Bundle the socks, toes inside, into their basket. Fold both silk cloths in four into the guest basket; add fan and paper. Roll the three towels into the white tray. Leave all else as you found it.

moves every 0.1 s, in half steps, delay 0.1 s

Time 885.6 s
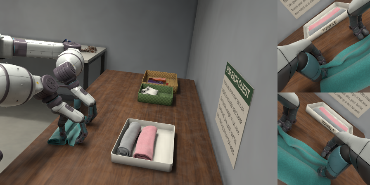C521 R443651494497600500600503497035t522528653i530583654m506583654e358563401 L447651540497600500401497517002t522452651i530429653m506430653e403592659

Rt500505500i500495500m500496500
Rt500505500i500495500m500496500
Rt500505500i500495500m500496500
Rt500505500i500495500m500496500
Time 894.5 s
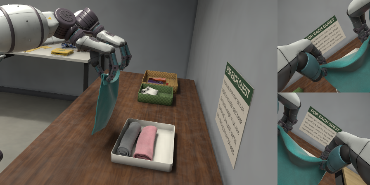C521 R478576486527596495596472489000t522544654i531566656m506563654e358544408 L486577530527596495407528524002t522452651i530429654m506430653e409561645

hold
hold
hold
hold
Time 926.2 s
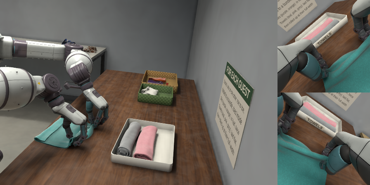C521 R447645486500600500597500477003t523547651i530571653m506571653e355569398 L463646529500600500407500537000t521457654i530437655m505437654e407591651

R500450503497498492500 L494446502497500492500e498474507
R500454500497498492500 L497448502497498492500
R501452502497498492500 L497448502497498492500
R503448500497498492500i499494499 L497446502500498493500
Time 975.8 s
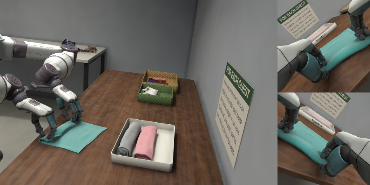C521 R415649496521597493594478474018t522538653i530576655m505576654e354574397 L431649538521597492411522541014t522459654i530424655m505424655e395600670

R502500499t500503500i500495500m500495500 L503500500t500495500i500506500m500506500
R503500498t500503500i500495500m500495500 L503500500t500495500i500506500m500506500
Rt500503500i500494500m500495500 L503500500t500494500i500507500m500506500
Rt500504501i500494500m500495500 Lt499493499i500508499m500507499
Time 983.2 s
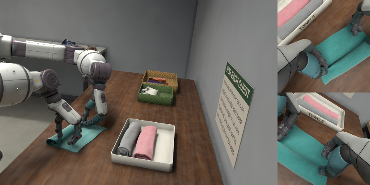C521 R438645487486599509595516473033t521531653i530584655m506585654e353570396 L451648532442580513429443541000t522450653i530433655m506436653e412592638

R504496499488500484500
R504496502488500484500
hold
R500502500496500495500
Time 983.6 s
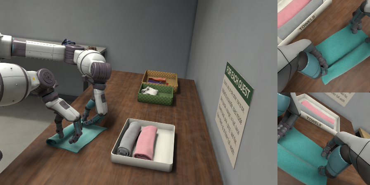C521 R440645487496600502596504472033t521531653i530584655m506585654e354570397 L451647532442580513429443541000t522450653i530433655m506436653e412592638

hold
hold
hold
R500488500e498504497 Le504506499
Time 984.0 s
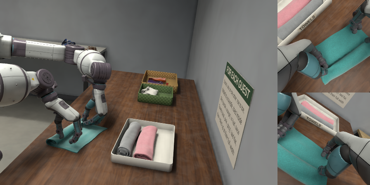C521 R440645487497600501596503472033t521531653i530584655m506585654e354570397 L451647532442580513429443541000t522450653i530433655m506436653e412592638

R500478500499500496500
R500472500
R498468501498500494500
R480478507494500489500
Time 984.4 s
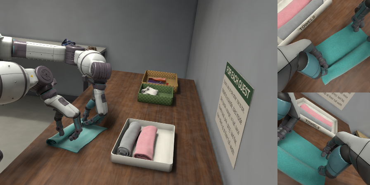C521 R440640487500600500596500472033t521531653i530584655m506585654e353570396 L451647532442581513429443541000t522450653i530433655m506436653e413593639

R465488514493500480500
R458492514493500478500e491498494
R455494514491500479500
R455498514491500479500
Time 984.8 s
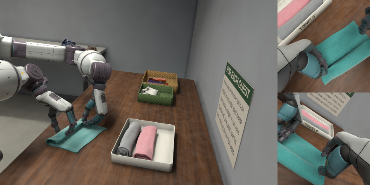C521 R433637489514599495595485472033t521531653i530584655m506585654e351570395 L451647532442580513429443541000t522450653i530433655m506436653e413593639

R453508518493500480500
R455512517494500482500
R457512516492500483500e513510507
R472508509e510504507
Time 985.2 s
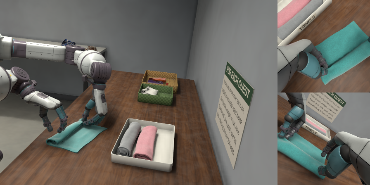C521 R425639492526596491592472473033t521531653i530584655m506585654e352573395 L451647532442580513429443541000t522450653i530433655m506436653e413593639

R489504506498500497500
hold
hold
R497510500
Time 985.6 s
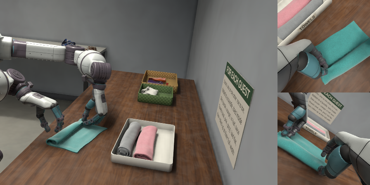C521 R423639493529595489591469474033t521531653i530584655m506585654e353573396 L451647532442580513429443541000t522450653i530433655m506436653e413593639

R494520502499500498500
R494526502
R494528502499500498500
R497532500e505516504
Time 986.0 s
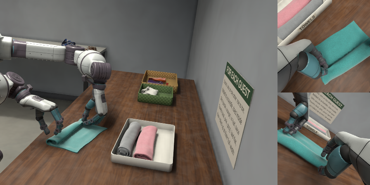C521 R422644493530595488591468474033t521531653i530584655m506585654e354576397 L451647532442580513429443541000t522450653i530433655m506436653e413593639

R500534500e504514499
R503520500e504508502
hold
R500500500
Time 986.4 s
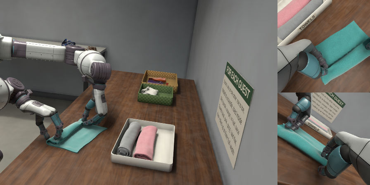C521 R422648493530595488591468474033t521531653i530584655m506585654e355579397 L451647532442580513429443541000t522450653i530433655m506436653e413593639

hold
hold
hold
L500498500498500491500t501489496i499508497m500501500
L502496499495498481500t500500499i499498499m500492501
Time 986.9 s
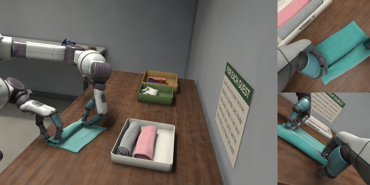C521 R422648493530595488591468474033t521531653i530584655m506585654e355579397 L451647532442581512429443541000t522450653i530433655m506436653e412593639

L502496499493498475500t500514500i499486500m500485501
L502496499493498475500t500518500i500483500m500486500
L503498500496498478500t500518501i500484500m500486501
L503496500495498481500t500509500i500492500
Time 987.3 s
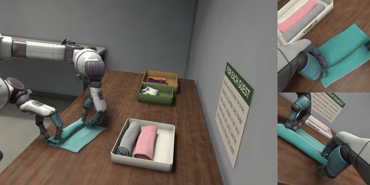C521 R422648493530595488591468474033t521531653i530584655m506585654e355579397 L452647531455589509421455542017t521460653i530423655m506423654e411592644

L503496498495498481500i500498500
L503496498495498481500
L503498498495500481500
L503498500495500481500
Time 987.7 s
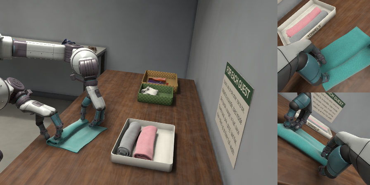C521 R422648493530595488591468474033t521531653i530584655m506585654e355579397 L453646531469595505415470542033t521469653i530415655m506415655e409592648

L503498500497498480500
L504496499497498480500
L502496496498500481500
L503498498498500481500e496494508
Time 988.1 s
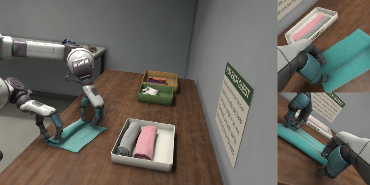C521 R422648493530595488591468474033t521531653i530584655m506585654e355579397 L454646530482598503411483542033t521469653i530415655m506415655e407593651

L503498498499500478500
L502496499497500480500
L500500500499500488500
hold
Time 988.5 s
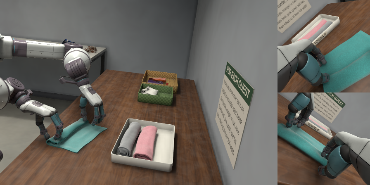C521 R422648493530595488591468474033t521531653i530584655m506585654e355579397 L455645530495600501410495543033t521469653i530415655m506415655e406592653

hold
hold
L500488500499500498500
L500476500499500496500
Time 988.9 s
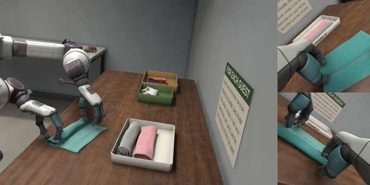C521 R422648493530595488591468474033t521531653i530584655m506585654e355579397 L456646530497600501410496543033t521469653i530415655m506415655e406593653

L498470501498500494500
L496474501498500494500
L482482506496500488500
L469486512494500482500
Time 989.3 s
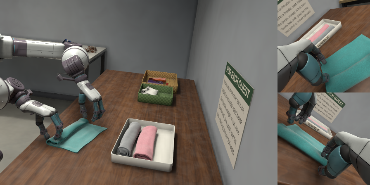C521 R422648493530595488591468474033t521531653i530584655m506585654e355579397 L455640530501600500410501543033t521469653i530415655m506415655e406591654

L458492517491500479500e476506538
L457492516490500477500e475508539
L455500517491500479500e474516538
L452508516494500482500e476520534
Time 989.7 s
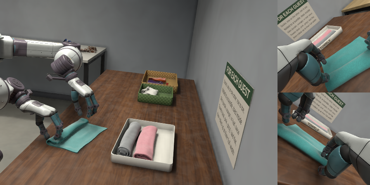C521 R422648493530595488591468474033t521531653i530584655m506585654e355578397 L446638533518598493411519542033t521469653i530415655m506415655e400593663

L452514516494500482500e476522531
L455512514495500484500
L472506509497500490500
L488504504
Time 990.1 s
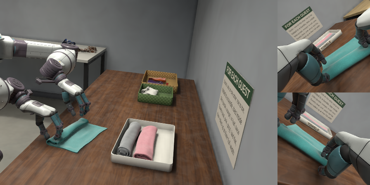C521 R422648493530595488591468474033t521531653i530584655m506585654e355579397 L438640536529595489414531541033t521469653i530415655m506415655e396598669

L500502500500500500500
hold
L500502500
L498510501
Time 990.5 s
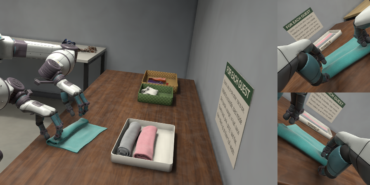C521 R422648493530595488591468474033t521531653i530584655m506585654e355578397 L438640536529595489414531541033t521469653i530415655m506415655e396598669

L496520501499500498500
L496526501
L496528501500500497500
L498530501500500497500
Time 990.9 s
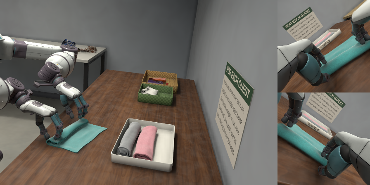C521 R422648493530595488591468474033t521531653i530584655m506585654e355578397 L438644536530595489414532541033t521469653i530415655m506415655e395601669

L500532500e497514500
L503522500
hold
hold
